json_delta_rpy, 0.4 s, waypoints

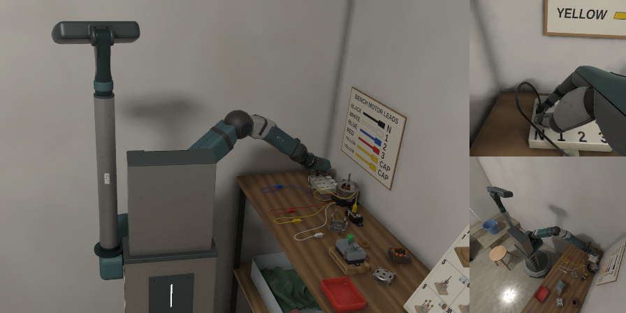R 426 -689 47, 61 -18 -77, -23 -97 5, 0, tips 16 37 125, 17 58 126, 6 45 63. Base. Camera -1345 159 943, 88 -24 -40, -23 -97 7

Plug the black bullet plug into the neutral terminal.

{"arm": {"position": {"x": 0.0, "y": -1.4, "z": -0.9}, "rotation": {"roll": 2.9, "pitch": 13.6, "yaw": 10.7}, "thumb": {"thumb_x": 1.0, "thumb_y": 19.0, "thumb_z": -7.0}, "index": {"index_x": 3.0, "index_y": -20.0, "index_z": -8.0}, "middle": {"middle_x": 0.0, "middle_y": 0.0, "middle_z": 0.1}}}
